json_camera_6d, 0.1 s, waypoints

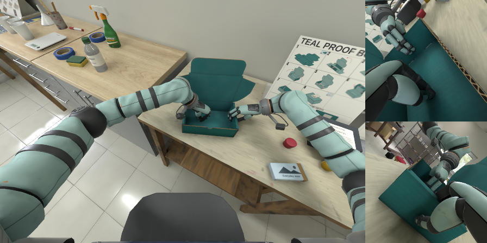R 219 -5 575, -35 48 80, -92 -33 -21, 4, tips 13 31 104, 16 48 104, 4 49 105. L 84 -7 596, 0 55 83, -100 5 -3, 0, tips 9 -41 103, 15 -38 103, 4 -44 104. Base. Head 0 48. Camera 504, 0 -56 -83
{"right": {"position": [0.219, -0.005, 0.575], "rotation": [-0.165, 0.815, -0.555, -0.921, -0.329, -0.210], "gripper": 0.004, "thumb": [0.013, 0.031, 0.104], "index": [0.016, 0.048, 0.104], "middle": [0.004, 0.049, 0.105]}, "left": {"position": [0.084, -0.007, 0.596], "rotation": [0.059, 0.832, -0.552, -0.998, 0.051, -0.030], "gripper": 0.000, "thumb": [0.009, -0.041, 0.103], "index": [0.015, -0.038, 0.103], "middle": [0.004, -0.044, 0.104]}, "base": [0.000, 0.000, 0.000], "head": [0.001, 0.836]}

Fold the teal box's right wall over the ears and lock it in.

{"right": {"position": [0.218, 0.003, 0.588], "rotation": [-0.164, 0.812, -0.560, -0.916, -0.336, -0.218], "gripper": 0.000, "thumb": [0.015, 0.050, 0.096], "index": [0.017, 0.037, 0.100], "middle": [0.004, 0.040, 0.101]}, "left": {"position": [0.083, 0.001, 0.606], "rotation": [0.074, 0.828, -0.556, -0.997, 0.059, -0.045], "gripper": 0.000, "thumb": [0.015, -0.058, 0.095], "index": [0.017, -0.030, 0.098], "middle": [0.004, -0.037, 0.102]}, "base": [0.000, 0.000, -0.001], "head": [0.016, 0.832]}
